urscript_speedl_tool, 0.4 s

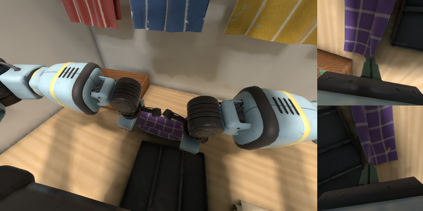R 101 391 206, 2 97 25, 33 -24 91, 2. L -99 387 280, -8 96 27, -33 23 -92, 2. Base. Head 12 45. Camera 445, 0 71 71, 100 0 0

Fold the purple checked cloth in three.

speedl(in_tool([-0.001, -0.011, 0.013, 0.42, 0.00, 0.03]), a=5) # right
rq_move(255) # right
speedl(in_tool([0.000, 0.009, 0.013, -0.40, 0.01, 0.08]), a=5) # left
rq_move(255) # left
set_base([0.000, 0.000, 0.000])
set_head([0.00, 0.00])
